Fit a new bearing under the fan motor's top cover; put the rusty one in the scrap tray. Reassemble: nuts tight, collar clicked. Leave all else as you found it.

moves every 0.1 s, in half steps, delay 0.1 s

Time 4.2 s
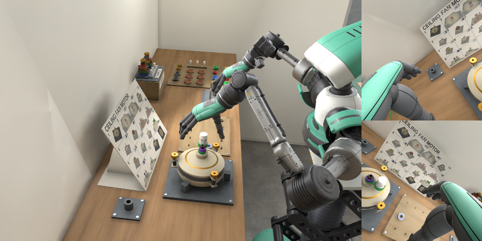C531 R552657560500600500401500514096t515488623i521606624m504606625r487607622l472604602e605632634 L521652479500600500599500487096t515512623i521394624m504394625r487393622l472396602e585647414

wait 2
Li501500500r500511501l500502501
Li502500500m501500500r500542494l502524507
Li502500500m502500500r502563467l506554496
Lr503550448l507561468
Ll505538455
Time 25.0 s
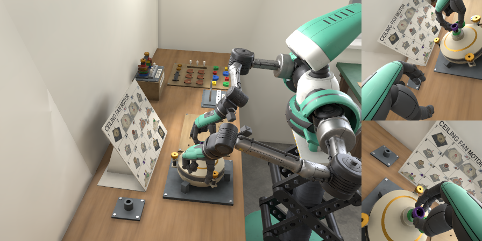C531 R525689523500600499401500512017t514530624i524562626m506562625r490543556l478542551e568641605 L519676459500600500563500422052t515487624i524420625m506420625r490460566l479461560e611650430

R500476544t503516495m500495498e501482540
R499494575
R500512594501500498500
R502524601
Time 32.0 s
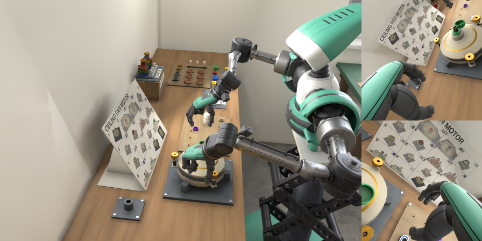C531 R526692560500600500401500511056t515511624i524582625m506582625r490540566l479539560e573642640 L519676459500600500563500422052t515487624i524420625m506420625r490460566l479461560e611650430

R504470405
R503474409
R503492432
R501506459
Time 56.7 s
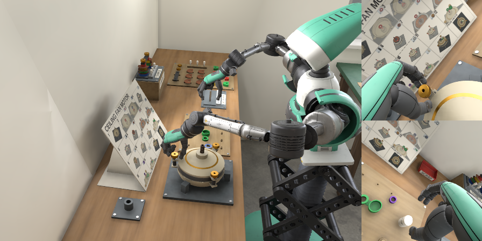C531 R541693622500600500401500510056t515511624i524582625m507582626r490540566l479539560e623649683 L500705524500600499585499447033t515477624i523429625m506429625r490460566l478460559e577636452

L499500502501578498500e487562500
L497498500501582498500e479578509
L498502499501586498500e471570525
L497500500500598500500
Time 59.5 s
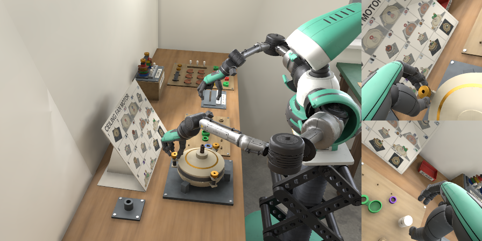C531 R541693622500600500401500510056t515511624i524582625m507582626r490540566l479539560e623649683 L500705524501600499581499442018t514469624i524436625m505436625r490460558l479459553e577646449

L500498503500402503500
L500498503500396503500
L500496503499392502500r499499499l500499499e451490561
L499496502499390502500
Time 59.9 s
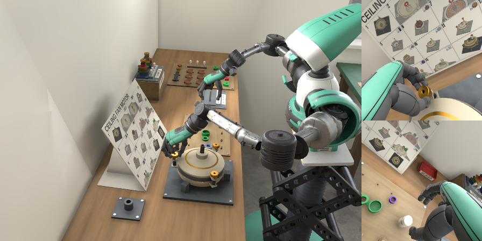C531 R541693622500600500401500510056t515511624i524582625m507582626r490540566l479539560e623649683 L500705524501600501599499511018t515469624i524436625m505436625r490459557l479459552e573647454

L499498502499388502500e445486590
L499496502499388502500m501509497r500498499
L497496500497388500500e456502599
L497498500498388499500e465490601
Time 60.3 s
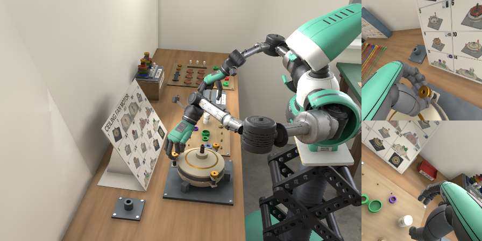C531 R541693622500600500401500510056t515511624i524582625m507582626r490540566l479539560e623649683 L500705524500600501560499580019t515470624i524436625m506436625r490457556l478458551e562645471

L500498500498388499500e476470600
L500498500497390500500e485468599
L500498500497390500500e490482596
L500496500500422500500
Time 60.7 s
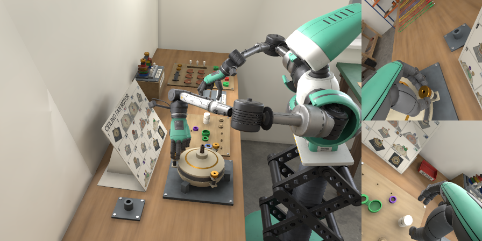C531 R541693622500600500401500510056t515511624i524582625m507582626r490540566l479539560e623649683 L500705524500600500482500598019t515470624i524436625m506436625r490457556l478458551e556641491

L500496500500466500500e498502527
hold
hold
L501498498500510500500t503484495m500507497
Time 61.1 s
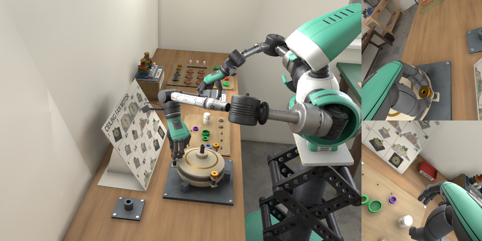C531 R541693622500600500401500510056t515511624i524582625m507582626r490540566l479539560e623649683 L500705524500600501457500590019t515470624i524436625m506436625r490457556l478458551e555641499

L500498497500522500500t501493498i499504499m500503499
L500498497500538500500t499500500i500499500m500499500
L501498498500554500500t499501500
L501498498500578500500t500501500i500498500m500498500e513464451
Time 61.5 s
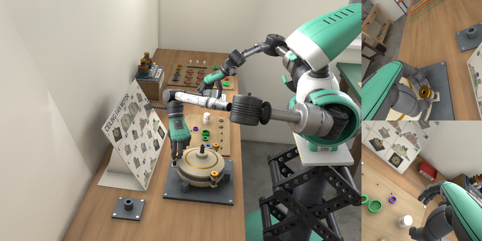C531 R541693622500600500401500510056t515511624i524582625m507582626r490540566l479539560e623649683 L500705524500600501477499597022t516472624i524435625m506435625r490457556l478458551e556639496

L501500498498602499500t499501500i500498500m500498500
L503500497498612499500t499503500i500496500m500496500e529462422
L503498497500614500500t499505499i500495500m500495500r500502504l500501501
L503498497501616498500r500501503l501502505e540482406
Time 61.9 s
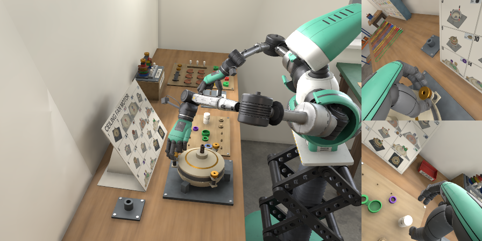C531 R541693622500600500401500510056t515511624i524582625m507582626r490540566l479539560e623649683 L500705524500600500550500587028t515475625i524432625m506432625r490457556l478458551e560631483

L501502498500616497500t500502500r500502507l500501504
L500500500501614498500r500501504l500501503e549506408
L501500498501612498500l500500502
L500498497500604500500i499500500r500500502e544518432
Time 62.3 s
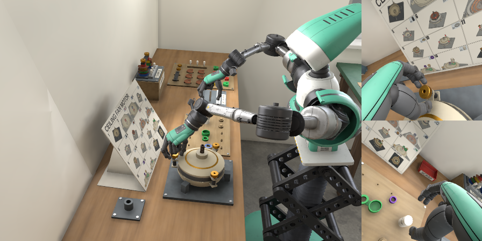C531 R541693622500600500401500510056t515511624i524582625m507582626r490540566l479539560e623649683 L500705524501600500598499519034t515478624i524429625m506429625r490459562l478460556e569630464

L498500499503594500500l500500502
L498500499503586500500r500500502
L497500497501580498500r500500502l500500502
L496500499501576498500
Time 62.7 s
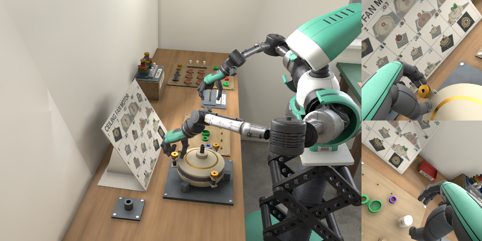C531 R541693622500600500401500510056t515511624i524582625m507582626r490540566l479539560e623649683 L500705524500600499587499451034t515478624i523429625m506429625r490459564l478460558e576634453

L496500502503576500500r500501501l501500501e492560494
L497500503501580498500e486578501
L498500499501584498500e473578519
L497498500501594498500l500501501
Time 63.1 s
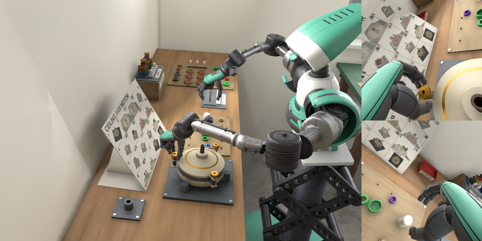C531 R541693622500600500401500510056t515511624i524582625m507582626r490540566l479539560e623649683 L500705524501600499547499412034t515478624i523429625m506429625r490460566l479460559e575645451

L499502502500606500500
L499498502502614501500
L502500501500616500500
L502498501500586500500
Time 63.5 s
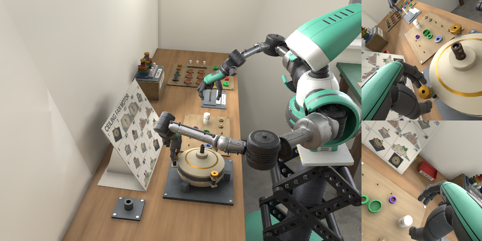C531 R541693622500600500401500510056t515511624i524582625m507582626r490540566l479539560e623649683 L499705523500600500470500405034t515478624i523429625m506429625r490460566l478461560e565654464

L500496503498540499500
hold
hold
hold
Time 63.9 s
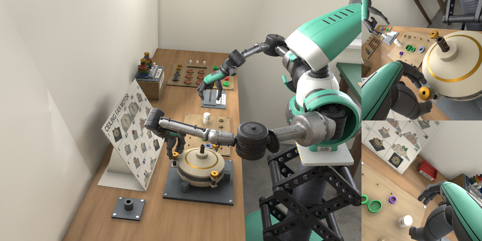C531 R541693622500600500401500510056t515511624i524582625m507582626r490540566l479539560e623649683 L500705524500600500445500417034t515478624i523429625m506429625r490460566l478461560e559655476

L500500500
Lt500496500i500503500m500503500
Lt500495500i500504500m500505500
L500500500499498502500t500495500i500504500m500505500
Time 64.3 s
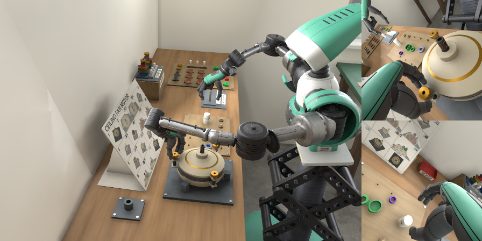C531 R541693622500600500401500510056t515511624i524582625m507582626r490540566l479539560e623649683 L500705524500600500445500417030t515476624i523430625m506430625r490460566l478461560e559655476

Lt500495500i500504500m500505500
L500500500500496500500t500496500i500504500m500505500
L500500500500494500500t500501500i500504500m500501500
L501500498500482500500t500499500i501500500m500501500
